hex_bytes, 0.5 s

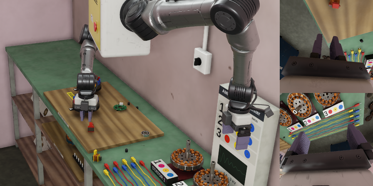R 337 758 1324, 0 100 0, 24 0 -97, 94. L -202 966 1827, 0 100 0, 100 0 -8, 22. Base. Camera 1893, 1 42 91, 100 -4 0

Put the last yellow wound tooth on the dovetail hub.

8008008008008008000002E6A6E9CA7F97FFB94C2F800800800
